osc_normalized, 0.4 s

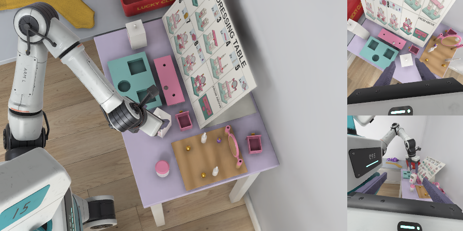R 309 -92 1054, -4 99 -17, 100 4 -1, 128. L 391 296 931, 29 27 -92, 71 -70 2, 70. Base. Camera 379 -181 2350, 5 31 -95, 99 -16 0

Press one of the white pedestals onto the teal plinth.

[0.000, 0.000, 0.000, 0.000, 0.000, 0.000, -1.00, 0.018, -0.016, -0.146, -0.022, 0.078, 0.062, -0.10, 0.000, 0.000, 0.000]
